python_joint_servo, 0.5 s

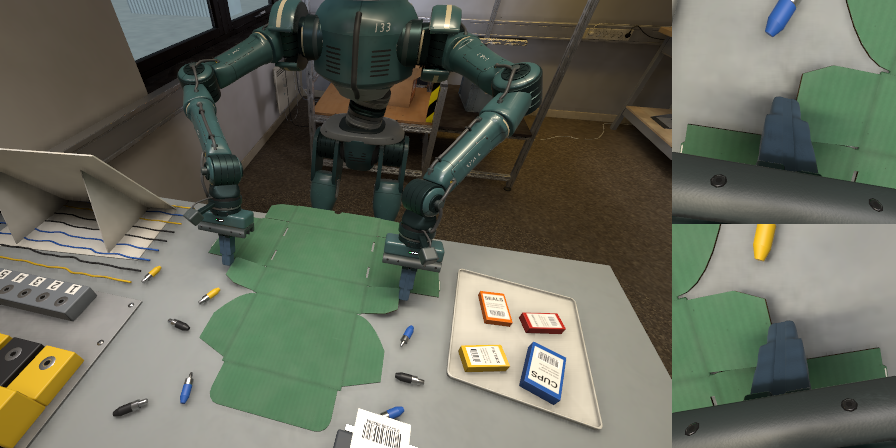R joints 78 29 -96 68 70 -61 47, 631 -193 32, 35 -1 -94, -1 -100 1, 0. L joints 90 29 -117 69 83 -49 48, 631 210 32, 36 0 -93, 0 -100 0, 0. Torso joints 448. Base. Camera 1038 160 581, -72 -17 -68, -23 97 0
right.servo_j([1.370, 0.505, -1.682, 1.181, 1.217, -1.059, 0.812])
right.gripper.move(0.000)
left.servo_j([1.566, 0.501, -2.050, 1.206, 1.456, -0.849, 0.835])
left.gripper.move(0.000)
torso.move(0.448)
base.move(0.000, 0.000, 0.000)

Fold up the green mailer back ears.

right.servo_j([1.426, 0.475, -1.648, 1.220, 1.235, -1.142, 0.846])
left.servo_j([1.625, 0.475, -2.010, 1.244, 1.481, -0.933, 0.859])
